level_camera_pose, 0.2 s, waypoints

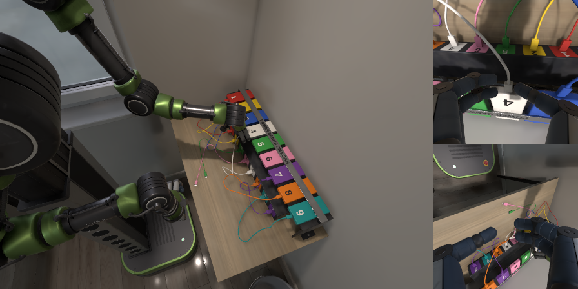R -120 710 275, 5 81 58, -28 -54 79, 25, tips 0 -22 129, 12 20 130, -12 21 131. L 140 778 602, 37 93 2, -24 7 97, 24, tips 0 21 130, 12 -21 130, -12 -19 131. Base. Camera 910, 1 82 58, 100 -1 0
R470677319505581558472446579025t500500500i500500500m500500500 L535694401537593502476507597024t500500500i500500500m500500500 B500500500

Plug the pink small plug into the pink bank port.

R470677319505581558472446579026 L535694401534594503475506597023t500499500i500501500
